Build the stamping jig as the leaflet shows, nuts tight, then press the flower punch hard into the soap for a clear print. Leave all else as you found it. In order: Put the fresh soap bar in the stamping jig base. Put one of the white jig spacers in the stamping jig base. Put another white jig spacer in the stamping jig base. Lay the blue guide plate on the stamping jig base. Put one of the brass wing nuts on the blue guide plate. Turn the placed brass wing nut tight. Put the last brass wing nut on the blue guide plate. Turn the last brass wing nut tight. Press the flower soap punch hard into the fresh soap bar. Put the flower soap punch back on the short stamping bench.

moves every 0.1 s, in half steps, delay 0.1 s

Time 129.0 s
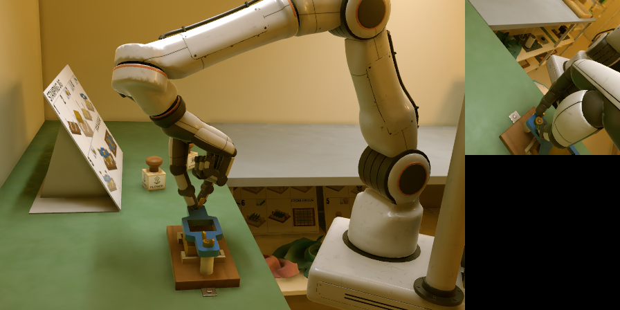C517 R488594474499600503582499558002t506550675i524582677m509564589r486560580l469560572e557501485

hold
R503498500499460498500t516512498r500501499
R503498500499416498500t515509499i500493498m500500503r500500502l501499502
R503498500502398499500t513501501i499502500m500500506r500496505l502497504
R500496503502402499500t509495501i498508501m500498514r500495510l502496512
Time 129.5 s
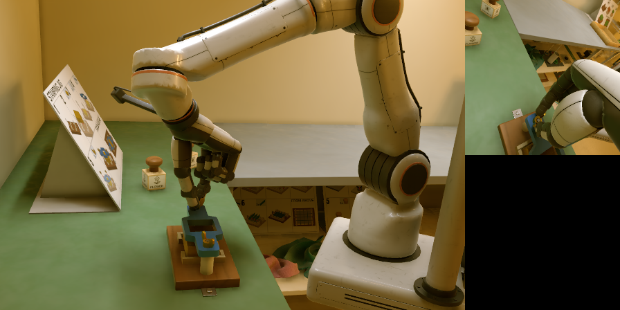C517 R488594474499600501552499586000t514550676i523579677m509564590r486560581l469559573e562499484

R500496503502424499500t506494501i498510502m500499508r500498511
R501490504502452499500t505494501i499507501l500499507
R501468502500470500500t504496500m499500503r500501504
R502450499501480502500t501499500m499500503r500500502l500500501
R503462500501490502500m499500503
